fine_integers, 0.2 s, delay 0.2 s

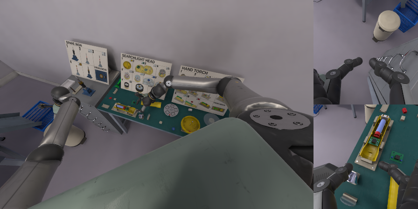R 537 -58 92, 19 66 -73, 96 -27 1, 50, tips 0 -35 145, 23 100 131, 0 33 146, -23 103 129. L 658 434 106, 4 54 -84, 100 -7 0, 12, tips 0 16 145, 23 -102 129, 0 -14 146, -23 -101 131. Base. Head -23 57. Camera 120 -28 748, 49 -21 -84, -39 -92 0
53685,-5810,9191,-20481,-15601,-8203,4993,0,-3471,14492,2303,10024,13131,0,3293,14634,-2303,10278,12886,65761,43419,10649,-19696,-18362,-5824,1185,0,1565,14485,2303,-10204,12937,0,-1390,14648,-2303,-10067,13096,0,0,0,-4060,10022

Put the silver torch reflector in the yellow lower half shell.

50371,-6557,8757,-23266,-12617,-8899,5031,0,-3418,14488,2303,10302,12868,0,3298,14631,-2303,10284,12879,65760,43436,10648,-19692,-18355,-5830,1183,0,1518,14512,2303,-10250,12862,0,-1403,14644,-2303,-10333,12836,1,5,-1,-4054,10022
